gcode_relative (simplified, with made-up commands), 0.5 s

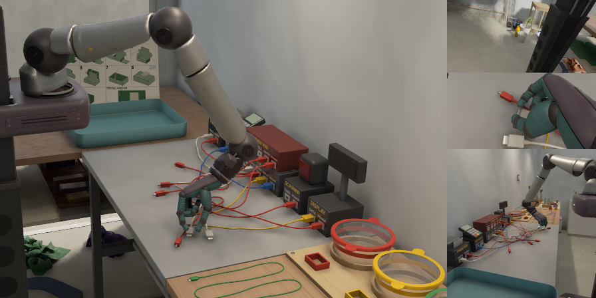R 334 -320 34, -19 -33 -92, -88 48 1, 6, tips 16 32 123, 16 62 124, 6 43 72, -10 40 65, -22 39 58. Base. Camera -230 -1652 799, 41 84 -36, 91 -42 4

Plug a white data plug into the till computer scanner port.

G91 G1 X-1.8 Y14.9 Z-10.3 A0.0 B0.0 C0.0 S12.4
M100 (thumb) 0.3 -1.7 0.7
M100 (index) -0.8 1.0 -0.1
M100 (ring) -1.0 0.0 0.8
